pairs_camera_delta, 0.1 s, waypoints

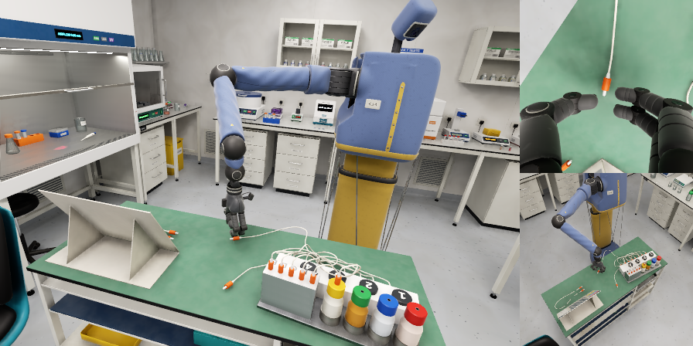R -109 237 1149, -6 92 38, 43 37 -82, 24, tips 0 -24 158, 15 22 160, -15 22 160. Base. Camera 718, 6 -92 -38

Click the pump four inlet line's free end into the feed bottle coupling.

position x=+17 y=+29 z=+23 rotation rx=-0.1 ry=-0.4 rz=-0.4 grip=+1 index index_x=+0 index_y=+0 index_z=+0 middle middle_x=+0 middle_y=+0 middle_z=+0 | base forward=+0 left=+0 turn_left=-0.1
